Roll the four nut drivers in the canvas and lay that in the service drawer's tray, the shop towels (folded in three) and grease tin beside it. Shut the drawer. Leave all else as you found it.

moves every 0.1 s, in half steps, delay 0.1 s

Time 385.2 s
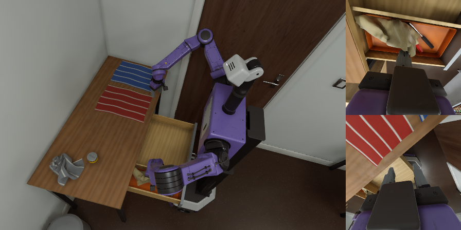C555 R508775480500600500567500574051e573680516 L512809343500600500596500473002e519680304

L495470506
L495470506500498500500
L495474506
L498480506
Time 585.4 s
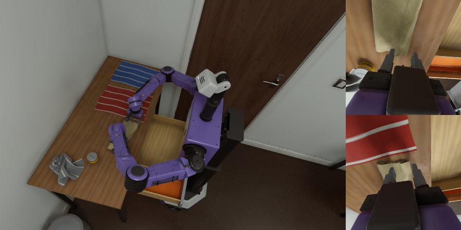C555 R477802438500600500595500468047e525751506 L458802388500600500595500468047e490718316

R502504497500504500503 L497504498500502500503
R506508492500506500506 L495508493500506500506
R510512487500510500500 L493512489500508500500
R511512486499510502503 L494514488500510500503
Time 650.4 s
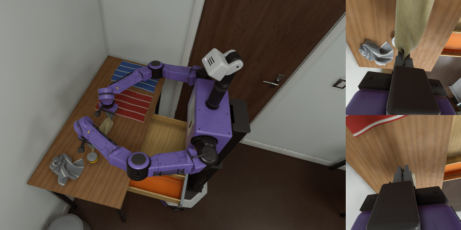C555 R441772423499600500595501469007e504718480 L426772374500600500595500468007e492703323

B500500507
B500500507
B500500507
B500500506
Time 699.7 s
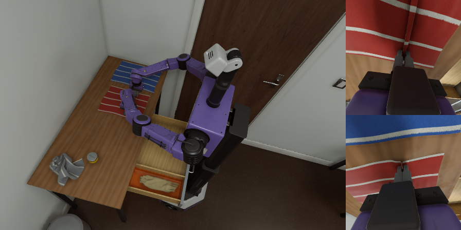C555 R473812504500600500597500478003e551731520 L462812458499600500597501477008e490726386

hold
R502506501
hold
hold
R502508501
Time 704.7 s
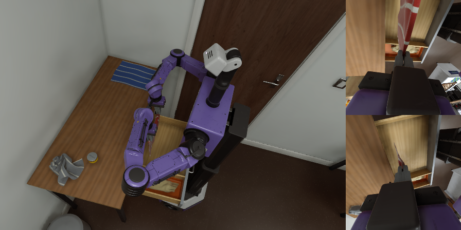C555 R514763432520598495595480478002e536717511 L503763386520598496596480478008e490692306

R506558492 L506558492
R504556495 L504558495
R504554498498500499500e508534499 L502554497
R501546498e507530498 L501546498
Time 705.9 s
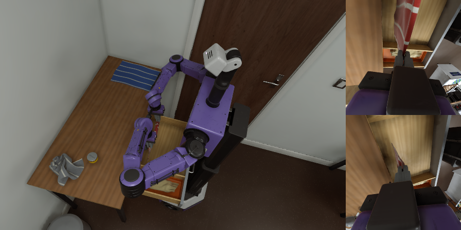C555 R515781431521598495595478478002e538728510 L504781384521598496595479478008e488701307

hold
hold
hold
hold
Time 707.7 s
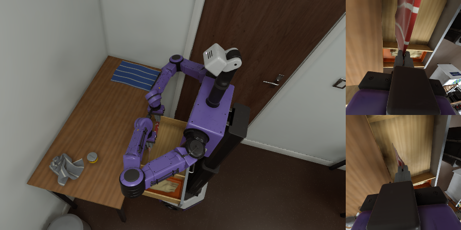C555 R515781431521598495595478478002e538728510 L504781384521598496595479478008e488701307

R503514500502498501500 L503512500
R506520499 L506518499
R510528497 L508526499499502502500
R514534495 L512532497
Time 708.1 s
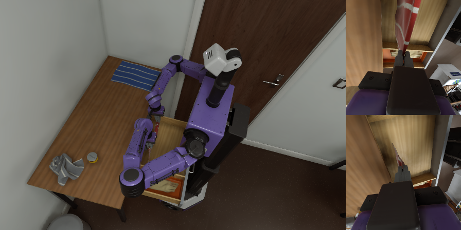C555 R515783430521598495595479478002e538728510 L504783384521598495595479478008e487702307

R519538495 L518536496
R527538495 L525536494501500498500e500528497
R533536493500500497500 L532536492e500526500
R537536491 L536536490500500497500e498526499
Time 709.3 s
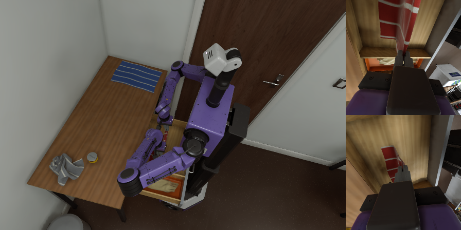C555 R532803427524597495595476478002e544740509 L521803380524597494594475478008e485713311

R536536493 L535536492498500499500
R533536493498500499500 L533536493e498530509
R531532493 L531530493
R525526494 L525524494501500498500
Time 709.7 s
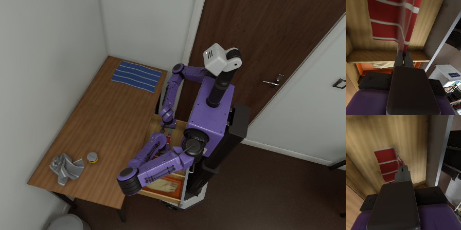C555 R539809425525597495594475479002e547745508 L528809379524597494594475478008e484718314

R518518496 L517518495
R512510497 L511512496
R506504499
R503502500501500498500
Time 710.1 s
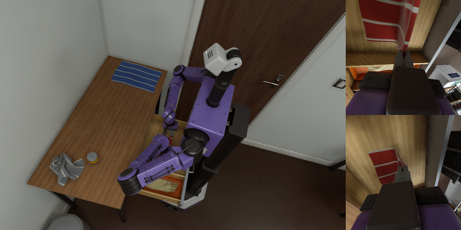C555 R542813424525597494594475479002e548747508 L531813378525597494594474478008e485722314

hold
R500500500 L500500500
hold
hold
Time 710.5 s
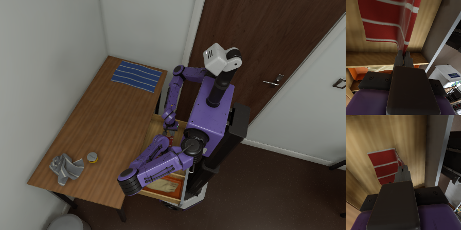C555 R543813424525597495594474479002e548747508 L532813378525597494594474478008e485722314

R497502500 L499502502
R496504502 L496504502499500502500
R490508503500500503500 L493508502500500503500
R488512503 L488512503
R482518504501502506500 L483518505501500506500
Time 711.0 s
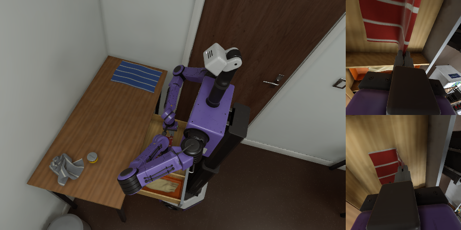C555 R541814424524597495594475479002e548747508 L531814378524597494594475478008e484722315

R478522506501502506500 L477522507501500506500
R474524507501500508500 L474524507501500508500
R470526509501500508500 L470526509503500510500
R465530508503500510500 L467530510503500510500e501514506
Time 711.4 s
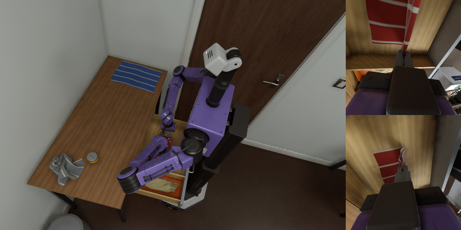C555 R537818426521598495595479478002e548747507 L527818379521598495595479478008e484723316

R463532509503500510500 L464532507503500512500e502516504
R463534509503500512500 L463534509503500512500e501516506
R463534509502500514500 L463534509503500512500
R467536510503500512500 L464534510503500512500
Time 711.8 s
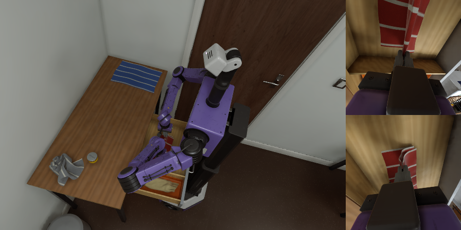C555 R531824427514599497596485477002e548748506 L520824381514599496596486478008e484725317

R470534509503500512500 L468534508503500512500
R474532507501500511500e508514493 L472532506503500512500
R475530506501500511500 L475530506503500510500
R478530506503500510500 L478530506503500510500
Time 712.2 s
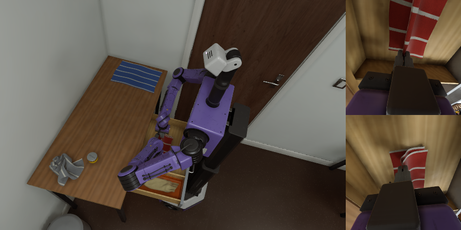C555 R525831429507600498597493477002e548750505 L514831382506600498597494478008e484728320

R481528505503500510500 L481528505502500507500
R483526505502500507500 L483526505502500507500
R486522505501500506500 L488520503502500507500
R492516504501500506500 L493516502
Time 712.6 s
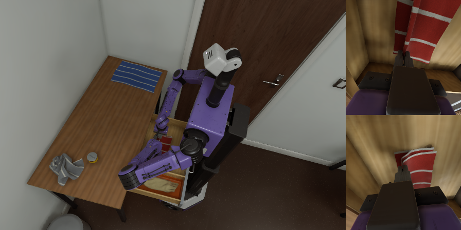C555 R522836429502600500597498477002e549752504 L511836383502600499597498478008e484730321

R496510502 L496510502
hold
hold
hold
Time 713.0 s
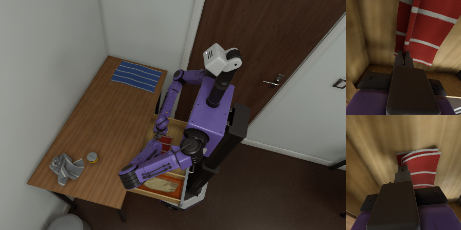C555 R521838430500600500597500477002e549753503 L510838384500600500597500478008e484732322

R500500500500500500510
R500500500500500500505
R500500500500500500504 L498500499499500502509
L497500500
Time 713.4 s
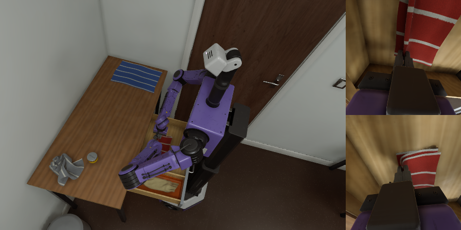C555 R521838430500600500597500477006e549753503 L510838384500600500597500478008e484732322

R497498500500500500509 L494500501502500501510e503502492
R494498501 L493498502e503502492
R492500501500500500504 L492498501500502500504e502500494
R489500501 L490498503e500500500
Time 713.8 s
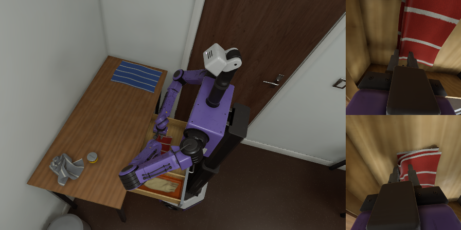C555 R520837430500600500597500477030e549753503 L509837384500600500597501478030e484732322

R486500505 L488500503500500500500e499496502
R486498505 L488500503
R488496503500500500503 L488496503500500500503
R489490501 L489490501500500500500
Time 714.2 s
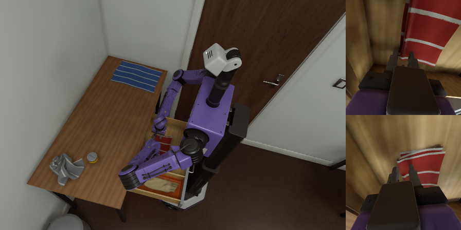C555 R518837431500600500597500477033e548752503 L507837384500600500597500477033e484731322

R492482501 L492482501
R494472501 L494472501
R497464500500500500505 L497464500500500500505
R497452500 L499452502
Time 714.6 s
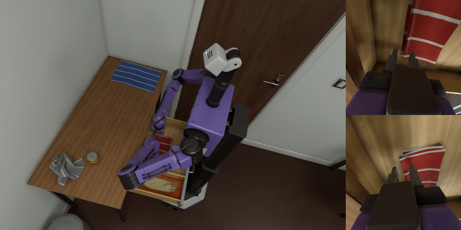C555 R516834431500600500597500477038e547751503 L506834384500600500597500477038e484729321

R499440502500500497506e492478514 L499442502500500497506e499470482
R499428502499500494500e490472515 L500428500498500496500e500462477
R500420500499500492500e488468516 L500420500498500493500e501456476
R500418500499500492500e485464513 L500418500498500493500e502454478
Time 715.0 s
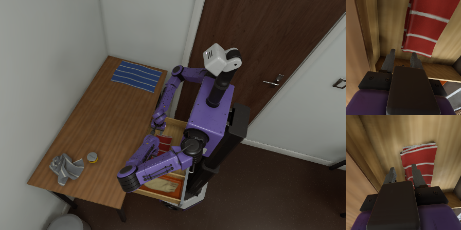C555 R516822431502600499597498477044e546747506 L505822385501600500597499477044e483724318

R500422500499500492500 L500422500497500490500e502454481
R500428500499500492500 L500428500497500490500e505462481
R498432499 L499430502496500492503
R497434500498500493500 L499434502498500493500
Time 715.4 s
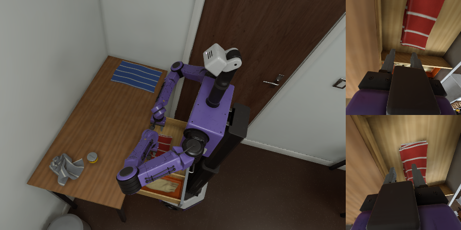C555 R516808431507600498597493477044e543740509 L505808385506600499597494477046e484715313

R497438500499500492500 L499438502498500493500
R497442500499500492500 L497444500499500492500
R497450500499500492500 L497450500498500493500
R497462500 L497462500498500493500
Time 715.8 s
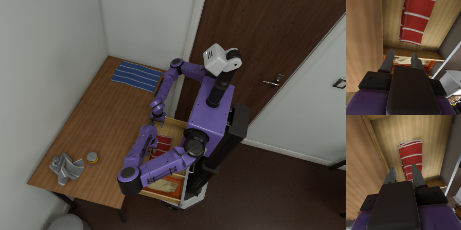C555 R515797431511599498597489477044e541735510 L505797385511599498597489477047e485709311

R499474502499500494500 L499474502
hold
hold
hold
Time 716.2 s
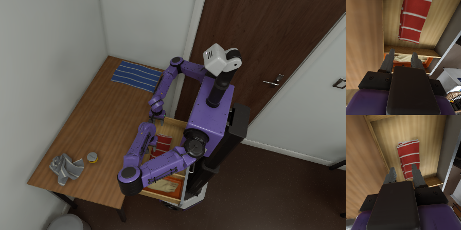C555 R515793431514599497596486477044e540732510 L505793385513599497597487477047e485706310

hold
B500500504
B499500512
B497500522
R500498497 B496500531
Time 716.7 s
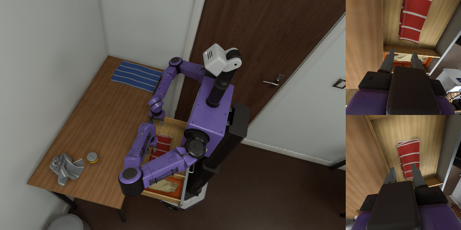C555 R515793430514599497597486479044e538732509 L505793383513599497597487479047e487706309

L501498496 B496500539
B495500547
B494500554
B493500561
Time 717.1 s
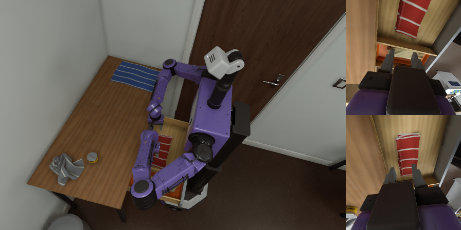C555 R513793420514599499599486491044e528732503 L509793373513599499599487491047e499706298

R501500498 L503500500 B492500567
B492499572
R501500498500498500500 B492499577
B491499580
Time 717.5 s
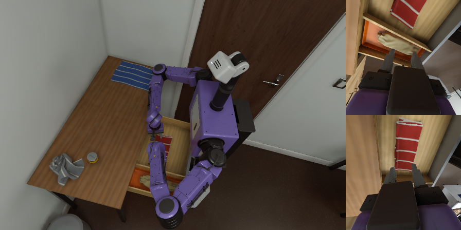C555 R514793404514599502598486511044e512732489 L519793357513599501598487511047e523706282

B490499582
B490499584
B491499585
B491499584
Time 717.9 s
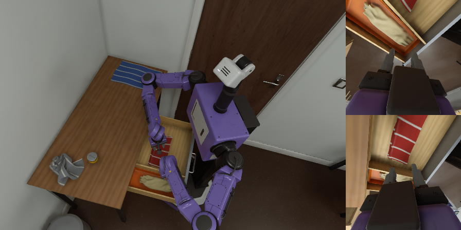C555 R518793386513599505592486536044e496732468 L535793342512599505593487535047e556706270

B491499583
L500500500 B491499580
B491499577
B492499572
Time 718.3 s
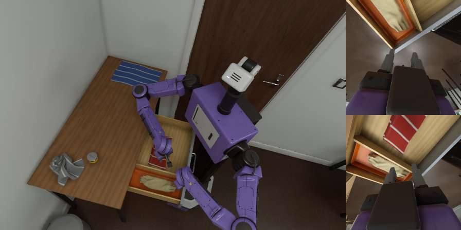C555 R527793369512599509581486557044e486732443 L554793330511599508582487556047e593706266

B492499568
B493499562
B494499555
B495500547
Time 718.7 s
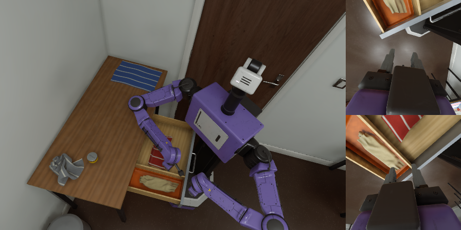C555 R537793357510599511569486571044e482732421 L571793325509599509569487571047e623706269

B496500540
R499500502 L497500500 B497500532
B497500523
B498500514
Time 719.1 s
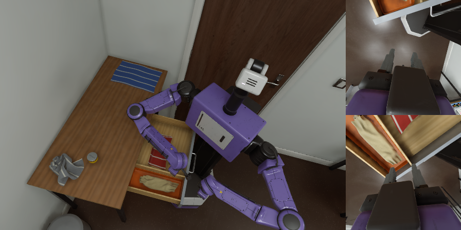C555 R544793352508599512560486579044e482732408 L581793323508599510561487578047e640706274

R499500502 B498500507
B490500510
L499500502 B474499522
B460499534
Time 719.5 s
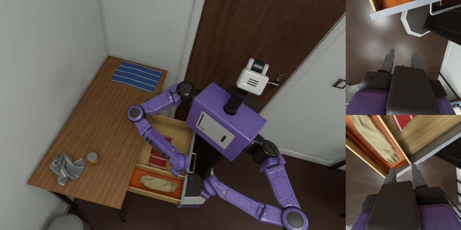C555 R546793352509599512557485581044e483732405 L585793324508599511558486580047e646706277

B452498539
B453498538
L502498501 B462499531
B478500517
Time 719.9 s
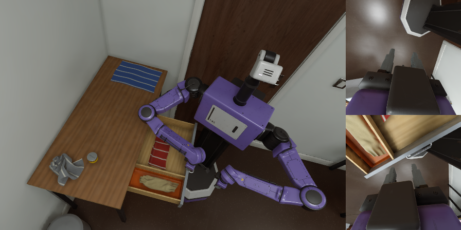C555 R567792362506599512548486587044e495732406 L608792339506599511549487587047e671706296

L489504491 B493500504
R491504493501502498500 L489504491 B500500494
B501500486
B500500479
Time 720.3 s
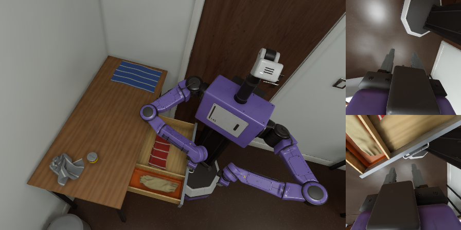C555 R567793363507599513548485587044e499732408 L609793340507599512548487587047e677706302

B500500472
B500500464
L497500500 B500500457
B500500450
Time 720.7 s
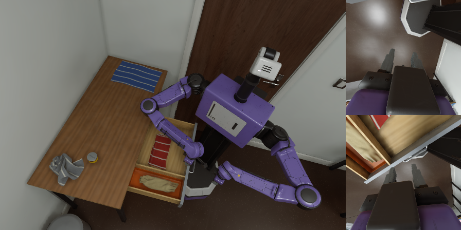C555 R563792369508599512556486582044e498732418 L602793342507599511556487582047e667705298

R497500500 B500500444
B500500439
B500500434
B500500429
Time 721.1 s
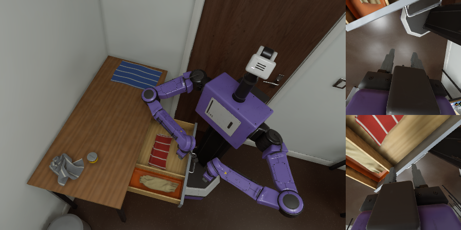C555 R554793379510599511569486571044e499732437 L589793346509599509569487571047e646705292

L497500500 B500500425
B500500421
B500500418
B500500416
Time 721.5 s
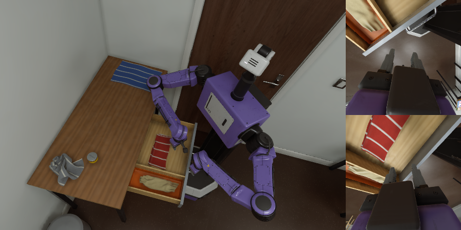C555 R546793394512599508583486554044e505732463 L572793354511599507583487554047e617705289

B500500415
B500500414
B500500414
B500500414
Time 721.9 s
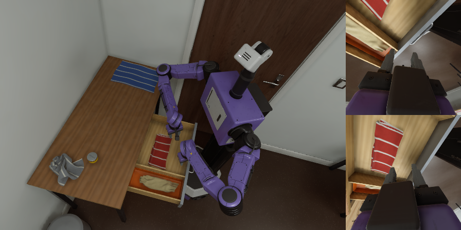C555 R541793413514599505594486532044e519732490 L557793368513599504594487532047e584705294

B500500415
B500500417
B500500420
B500500423
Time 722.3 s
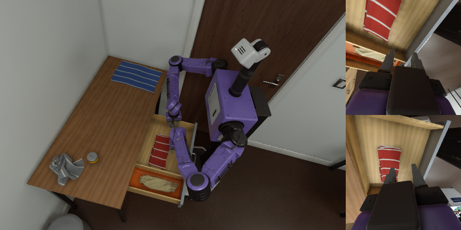C555 R541793432514599501599486508044e538732513 L545793385513599501599487508047e553705306

B500500426
B500500430
B500500436
B500500441
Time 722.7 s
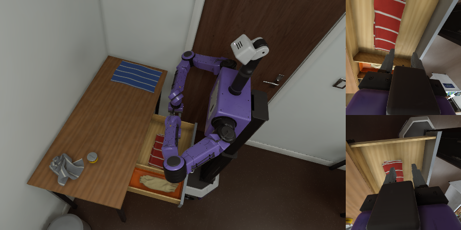C555 R545793449514599498598486486044e560732528 L539793402513599498598487486047e529705323

L501500498 B499500447
B499500453
B500500460
B500500467
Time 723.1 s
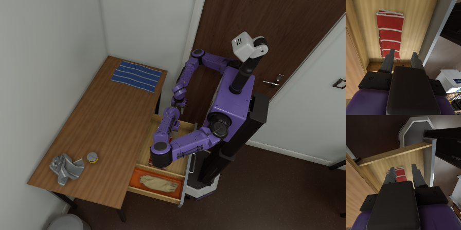C555 R550793459514599496595486472044e578732536 L537793414513599496595487472047e515705339

R498500499 L498500499 B500500474
Le502508494 B500500482
B500500489
R500500497
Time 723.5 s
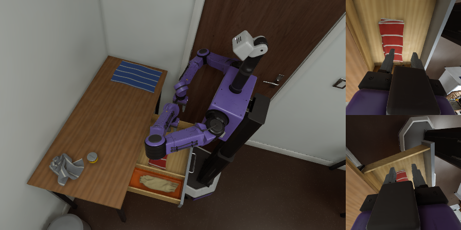C555 R553793464514599495593486465044e587732539 L536793419512599495593487465047e508706347

hold
L501500498
hold
hold
R494496508 L497496508
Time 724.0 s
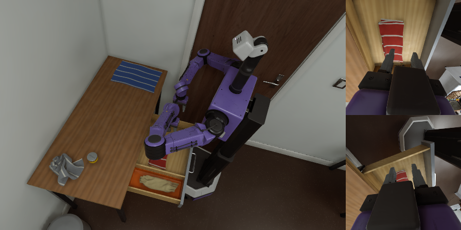C555 R553793464514599495592486465044e588732539 L537793419512599495593487465047e508706348

R486490517500498500500 L489492517500498500500
R470482538500496503500 L476482537500496503500
R458476554500494503500 L465474554500494503500
R446470569502494504500 L459468569502492504500
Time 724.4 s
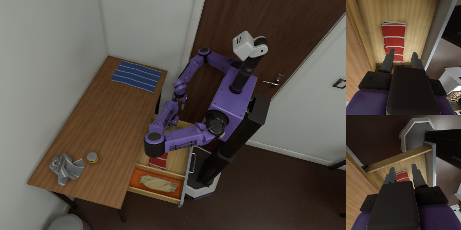C555 R550791468513599495593486466044e588730540 L534791423512599496593488466047e507705350

R442466577502492504500 L455464574502492504500e487482556
R440462580502492504500 L452462577502492504500e488482557
R438460579501490506500 L451462579502492504500e490482558
R437460578501492506500 L451462579502492504500e492484562
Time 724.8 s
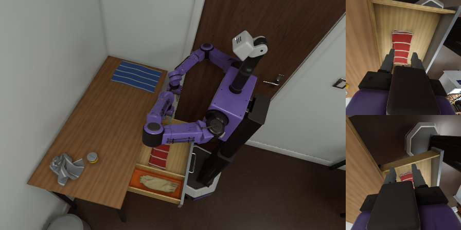C555 R539784482511599497595489471044e591723544 L526784437510599497595490471047e504701360

R437462580501492506500 L451462579502492504500
R437464580502492504500 L451462579502492504500
R437464580502492504500e496472502 L452464577502492504500
R438462579502492504500e497478500 L452462577502490504500
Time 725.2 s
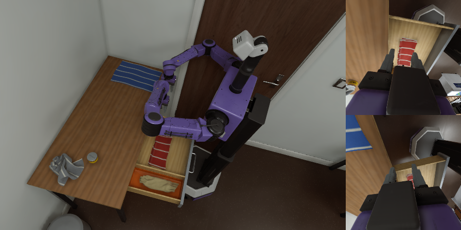C555 R528778496508600498597492476044e592717546 L517777451507600497597492476047e503698371

R438462579502492504500 L452462577501490506500e505488565
R438460579501490506500 L451460579501492506500e507492566
R438464579501490506500 L451464579502492504500
R437462580501492506500 L451464579502492504500
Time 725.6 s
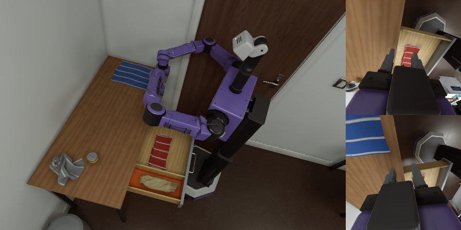C555 R516771511505600498598494482044e590713545 L508770465505600498598495481047e504696383

R437464578502492504500 L451464579503490505500
R437462578503492505500 L452462577502492507500
R440462577503492505500 L451462576502492507500e523502574
R442464574503492505500 L453464573502492504500
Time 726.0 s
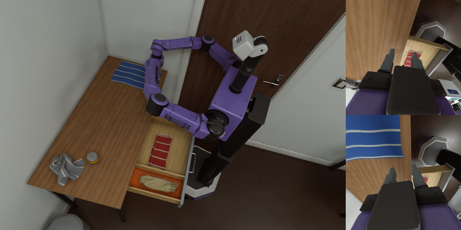C555 R505764525503600499599497487044e586708543 L499764480503600499599497487047e507694396

R447468568502492504500 L458470566502492504500
R458476551502494504500 L469478549
R471482533 L478484531502496504500
L489492514
